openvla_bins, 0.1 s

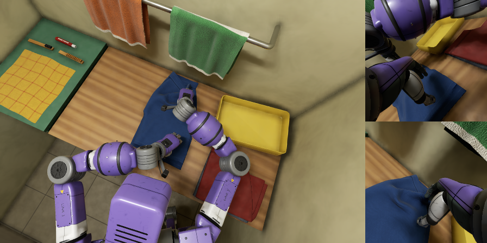R -2 -94 967, -8 26 96, 20 -94 27, 59, tips 15 9 124, 21 84 125, 4 84 125, -12 85 122. L -48 123 872, -5 33 94, -67 69 -28, 60, tips 15 -9 124, 21 -84 125, 4 -84 125, -12 -84 122. Base. Camera 987, 5 -33 -94

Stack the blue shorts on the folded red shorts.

128 132 127 125 129 129 159 128 128 128 128 128 128 128 128 128 128 128 128 122 117 130 129 128 127 159 128 128 128 128 128 128 128 128 128 128 128 128 128 128 128
